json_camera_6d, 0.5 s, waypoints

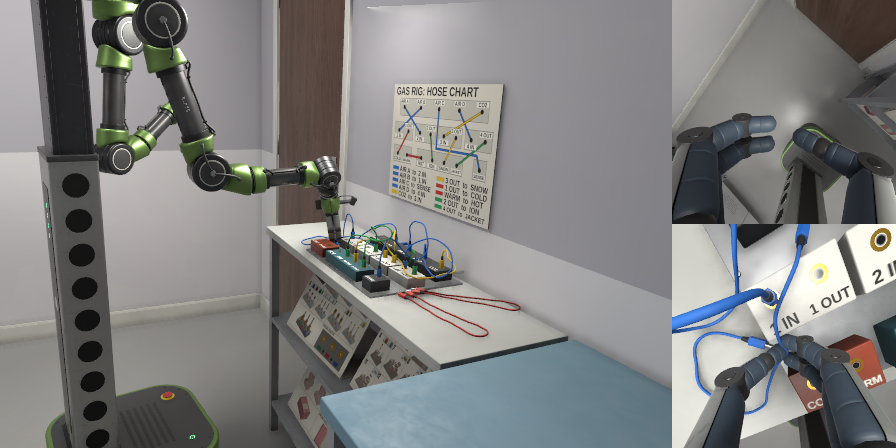R -2 45 1663, 14 96 25, 5 25 -97, 0, tips 0 -6 146, 12 4 147, -12 6 147. L -521 -223 1962, -13 83 55, 86 37 -35, 16, tips 0 17 130, 12 -16 131, -12 -16 130. Base. Camera 1334, 3 -97 -24
{"right": {"position": [-0.002, 0.045, 1.663], "rotation": [0.989, -0.146, 0.014, 0.050, 0.248, -0.968], "gripper": 0.000, "thumb": [0.000, -0.006, 0.146], "index": [0.012, 0.004, 0.147], "middle": [-0.012, 0.006, 0.147]}, "left": {"position": [-0.521, -0.223, 1.962], "rotation": [0.494, -0.428, 0.757, 0.860, 0.367, -0.354], "gripper": 0.016, "thumb": [0.000, 0.017, 0.130], "index": [0.012, -0.016, 0.131], "middle": [-0.012, -0.016, 0.130]}, "base": [0.000, 0.000, 0.000]}

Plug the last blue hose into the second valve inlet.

{"right": {"position": [0.002, 0.035, 1.658], "rotation": [0.989, -0.146, 0.013, 0.049, 0.249, -0.967], "gripper": 0.000, "thumb": [0.000, 0.010, 0.138], "index": [0.012, -0.007, 0.142], "middle": [-0.012, -0.005, 0.141]}, "left": {"position": [-0.522, -0.223, 1.962], "rotation": [0.494, -0.427, 0.757, 0.860, 0.367, -0.354], "gripper": 0.016, "thumb": [0.000, 0.018, 0.130], "index": [0.012, -0.016, 0.131], "middle": [-0.012, -0.015, 0.131]}, "base": [0.000, 0.000, 0.001]}
